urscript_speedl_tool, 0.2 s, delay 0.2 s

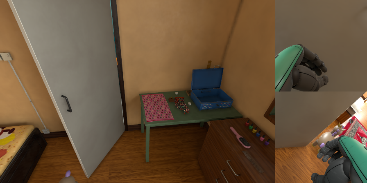R -808 964 1425, 1 100 0, 39 0 -92, 34, tips 15 22 124, 21 72 125, 4 72 125, -12 72 122, -28 75 109. L -559 745 1244, 53 46 -71, -26 89 38, 6, tips 15 -36 124, 21 -57 126, 4 -57 125, -12 -58 122, -28 -60 109. Base. Camera 1080, -1 54 84, 100 3 0

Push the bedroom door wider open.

speedl(in_tool([0.000, 0.000, 0.000, 0.00, 0.00, 0.00]), a=5) # right
rq_move(163) # right
set_thumb([0.000, 0.000, 0.000]) # right
set_index([0.000, 0.000, 0.000]) # right
set_middle([0.000, 0.000, 0.000]) # right
set_ring([0.000, 0.000, 0.000]) # right
set_little([0.000, 0.000, 0.000]) # right
speedl(in_tool([-0.037, -0.040, 0.091, 0.00, -0.03, 0.00]), a=5) # left
rq_move(240) # left
set_thumb([0.000, 0.000, 0.000]) # left
set_index([0.000, 0.000, 0.000]) # left
set_middle([0.000, 0.000, 0.000]) # left
set_ring([0.000, 0.000, 0.000]) # left
set_little([0.000, 0.000, 0.000]) # left
set_base([0.000, 0.000, 0.00])
